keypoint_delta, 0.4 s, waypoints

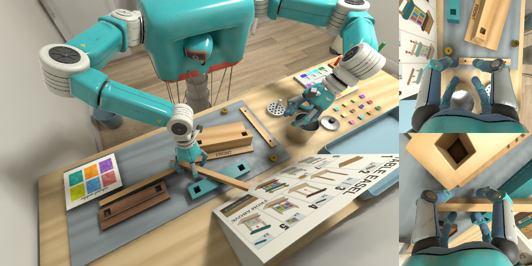R -41 603 260, 9 97 -21, 32 -23 -92, 55, tips 0 -34 123, 34 0 123, 0 34 123, -34 0 123. L 293 483 375, -49 86 -15, -85 -43 31, 39, tips 0 26 123, 26 0 123, 0 -26 123, -26 0 123. Base. Camera 646, -2 83 55, 100 2 0

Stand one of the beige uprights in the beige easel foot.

R500501500502498495498501506t500505500i495500500m500494500r505500500 L500500500504502498496498501t500500500i500500500m500500500r500500500 B500500500
